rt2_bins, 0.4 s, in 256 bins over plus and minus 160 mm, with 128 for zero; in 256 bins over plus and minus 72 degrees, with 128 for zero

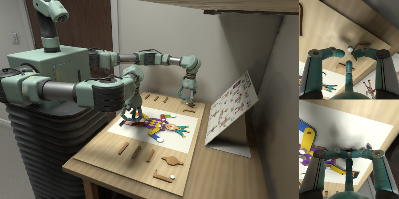R 353 114 46, 0 -1 -100, -96 29 0, 10, tips 0 -12 132, 12 6 133, -12 7 132. L 558 473 43, 0 -1 -100, 51 86 -1, 26, tips 0 21 133, 18 -10 132, -18 -11 132. Base. Camera 703 -594 547, -31 84 -44, 93 37 4

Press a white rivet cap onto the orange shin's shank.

0 127 134 126 128 128 114 255 128 127 129 128 128 128 128 128 129 128 129 127 128 127 129 208 128 128 128 128 128 128 128 128 128 128 128 128
